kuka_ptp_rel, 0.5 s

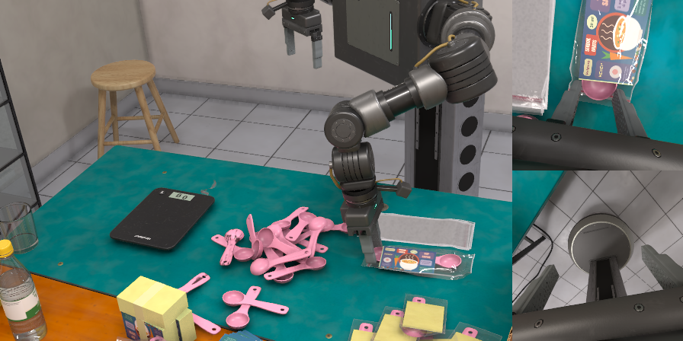R joints 128 8 -86 131 -70 34 -140, 314 -45 243, 0 0 -100, 0 -100 0, 110. L joints 107 48 -127 93 -75 8 80, 497 467 21, -11 14 -98, 78 62 0, 41. Torso joints 595. Camera 1261 1470 962, -39 -77 -50, -86 50 -9

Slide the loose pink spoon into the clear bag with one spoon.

R: PTP_REL {A1 0.05, A2 -0.04, A3 0.03, A4 -0.05, A5 -0.01, A6 0.07, A7 0.01}
L: PTP_REL {A1 0.42, A2 0.86, A3 -0.37, A4 0.59, A5 0.02, A6 -0.22, A7 -0.35}
L: GRIP(39.2)
